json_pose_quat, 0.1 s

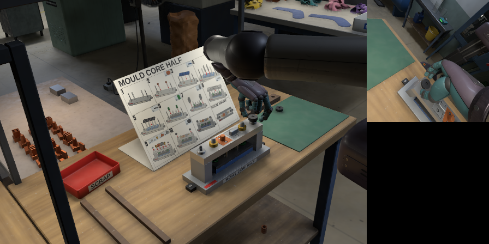R 568 2 130, 0 -1 -100, -84 -54 1, 39, tips 15 20 124, 24 74 125, 7 74 125, -10 41 63, -22 40 57. Base. Camera -212 664 702, 76 -41 -50, -50 -87 -6
{"arm": {"position": [0.568, 0.002, 0.130], "rotation": [0.005, 0.876, -0.482, 0.001], "gripper": 0.039, "thumb": [0.015, 0.020, 0.124], "index": [0.024, 0.074, 0.125], "middle": [0.007, 0.074, 0.125], "ring": [-0.010, 0.041, 0.063], "little": [-0.022, 0.040, 0.057]}, "base": [0.000, 0.000, 0.000]}

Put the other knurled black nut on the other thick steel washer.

{"arm": {"position": [0.572, -0.006, 0.171], "rotation": [0.006, 0.891, -0.455, 0.000], "ring": [-0.010, 0.041, 0.065], "little": [-0.021, 0.040, 0.058]}}
